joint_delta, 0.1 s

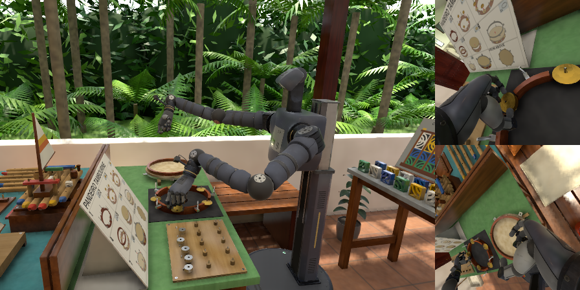R joints 85 38 -44 31 93 -102 60, 663 -339 236, -14 95 -29, 51 -18 -84, 35, tips 15 13 110, 15 81 111, 6 44 74, -10 40 66, -21 39 59. L joints 62 34 -66 93 29 -101 90, 615 224 24, 1 2 -100, -72 -70 -2, 23, tips 17 -21 107, 17 -72 108, 6 -44 67, -10 -41 60, -22 -40 54. Torso joints 609. Base. Camera 652 1300 581, -17 -95 -26, -99 17 4

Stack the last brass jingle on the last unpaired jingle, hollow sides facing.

R500501500501500500501499t500500500i500500501m500500499r500500500l500500500 L495500498499496505503485t500497500i501504499m500500500r500500500l500500500 B500500500
